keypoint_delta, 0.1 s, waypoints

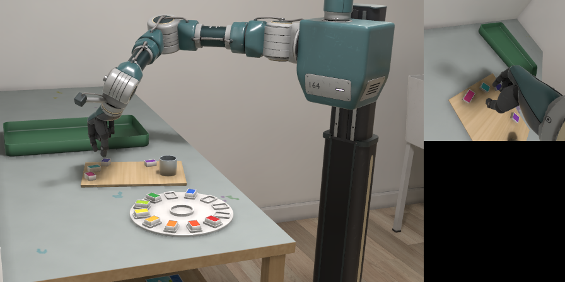R -291 522 1561, 0 100 0, -58 0 81, 21, tips 15 22 124, 15 72 125, 6 43 74, -10 40 66, -22 39 60. Base. Camera 601, 1 30 95, 100 -3 0

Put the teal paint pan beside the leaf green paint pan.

R481524520501501495498500504t500500501i500500500m500500499r500500500l500500500 B500499500
